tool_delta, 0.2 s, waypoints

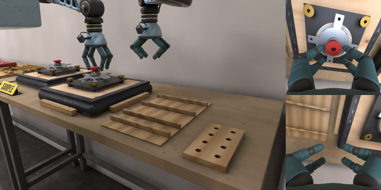R 25 106 788, 0 100 1, -90 0 45, 38, tips 19 -27 112, 19 27 111, -19 27 111, -19 -27 111. L -188 132 836, 0 100 -1, -88 0 47, 46, tips 19 31 131, 19 -31 131, -19 -30 130, -19 30 130. Base. Camera 255, -1 30 95, 100 3 0

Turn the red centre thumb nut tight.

R500500500t500500500i500501500m500500500r500500500 L502503497500500473499t500499500i500501500m500499500r500501500
